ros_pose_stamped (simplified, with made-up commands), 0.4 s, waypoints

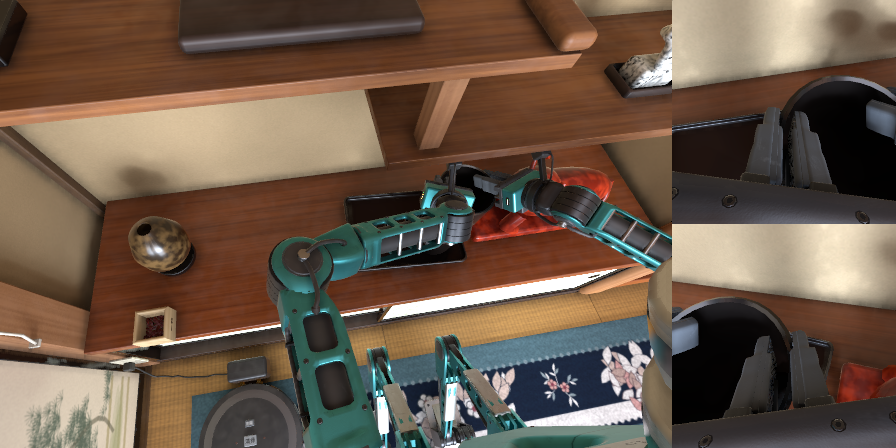R 576 -171 292, 74 29 -60, 37 -93 0, 17. L 579 -69 294, 74 -31 -60, -39 -92 0, 11. Camera 197 253 944, 43 -9 -90, -16 -99 2
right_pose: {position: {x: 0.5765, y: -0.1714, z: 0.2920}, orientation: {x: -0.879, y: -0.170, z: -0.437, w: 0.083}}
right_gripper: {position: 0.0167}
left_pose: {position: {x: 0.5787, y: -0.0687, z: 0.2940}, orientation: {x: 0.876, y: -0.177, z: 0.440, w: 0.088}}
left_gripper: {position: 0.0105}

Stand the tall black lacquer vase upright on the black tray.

right_pose: {position: {x: 0.5777, y: -0.1711, z: 0.2888}, orientation: {x: -0.879, y: -0.168, z: -0.438, w: 0.086}}
right_gripper: {position: 0.0376}
left_pose: {position: {x: 0.5775, y: -0.0699, z: 0.2891}, orientation: {x: 0.877, y: -0.174, z: 0.439, w: 0.090}}
left_gripper: {position: 0.0375}
